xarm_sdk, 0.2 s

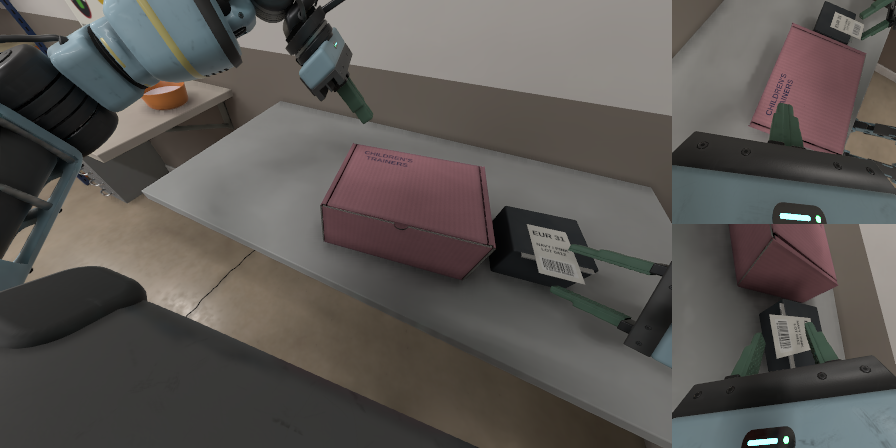R 471 -246 89, 62 59 -51, 62 2 78, 57. L 603 116 203, 16 -63 -76, -98 -20 -4, 0. Base. Camera 210 26 386, 59 22 -77, 34 -94 0
right.set_servo_cartesian([471.3, -246.2, 88.7, 123.2, -20.7, 120.6])
right.set_gripper_position(437)
left.set_servo_cartesian([603.2, 115.6, 202.9, -177.2, -40.7, -80.5])
left.set_gripper_position(0)
base.move(0.0, 0.0, 0.0)

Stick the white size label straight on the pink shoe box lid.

right.set_servo_cartesian([471.2, -246.3, 88.9, 123.2, -20.7, 120.6])
right.set_gripper_position(138)
left.set_servo_cartesian([603.3, 115.6, 203.0, -177.2, -40.7, -80.4])
left.set_gripper_position(1)
